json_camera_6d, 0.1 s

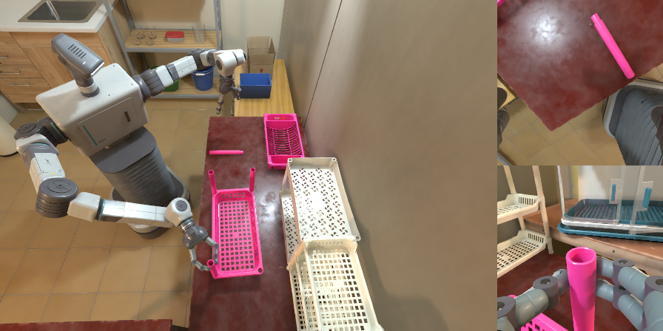R -133 353 868, 58 78 -22, -79 48 -38, 16, tips 0 -15 144, 12 17 146, -12 18 146. L -110 -325 1271, -3 58 81, -60 64 -48, 126, tips 0 75 145, 12 -74 147, -12 -74 147. Camera 1138, 3 -58 -81
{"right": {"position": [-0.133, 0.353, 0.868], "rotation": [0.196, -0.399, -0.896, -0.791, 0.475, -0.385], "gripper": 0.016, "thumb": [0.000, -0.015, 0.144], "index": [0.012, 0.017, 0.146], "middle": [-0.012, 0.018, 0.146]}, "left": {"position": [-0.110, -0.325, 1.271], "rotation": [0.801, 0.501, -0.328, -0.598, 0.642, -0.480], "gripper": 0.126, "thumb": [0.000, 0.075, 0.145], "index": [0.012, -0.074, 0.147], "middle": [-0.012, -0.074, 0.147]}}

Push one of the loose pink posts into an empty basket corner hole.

{"right": {"position": [-0.133, 0.351, 0.865], "rotation": [0.195, -0.399, -0.896, -0.791, 0.476, -0.384], "gripper": 0.001, "thumb": [0.000, 0.024, 0.117], "index": [0.012, -0.016, 0.129], "middle": [-0.012, -0.015, 0.129]}, "left": {"position": [-0.110, -0.325, 1.271], "rotation": [0.801, 0.500, -0.329, -0.598, 0.642, -0.480], "gripper": 0.126, "thumb": [0.000, 0.075, 0.145], "index": [0.012, -0.074, 0.147], "middle": [-0.012, -0.074, 0.147]}}
